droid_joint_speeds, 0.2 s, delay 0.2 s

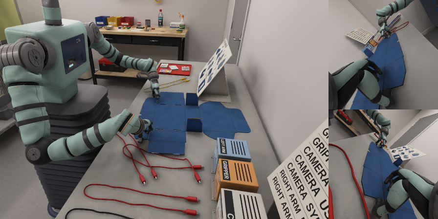R joints 15 28 -9 108 92 -89 -18, 427 -154 4, 8 20 -98, 37 90 22, 26, tips 12 12 91, 14 65 92, 5 36 62. L joints 14 50 -21 114 91 -62 -16, 410 185 4, 10 -20 -98, -46 86 -22, 26, tips 13 -12 91, 13 -65 92, 5 -36 62. Torso joints 271. Base. Camera 584 -822 532, -11 86 -50, 99 13 1

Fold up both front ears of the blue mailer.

[0.03, 0.01, 0.01, 0.07, 0.02, -0.05, 0.10, 0.69, 0.000, 0.000, 0.000, 0.000, 0.000, 0.000, 0.000, 0.000, 0.000, 0.03, 0.04, 0.01, 0.07, 0.00, -0.02, 0.10, 0.69, 0.000, 0.000, 0.000, 0.000, 0.000, 0.000, 0.000, 0.000, 0.000, 0.001, 0.000, 0.000, 0.00]
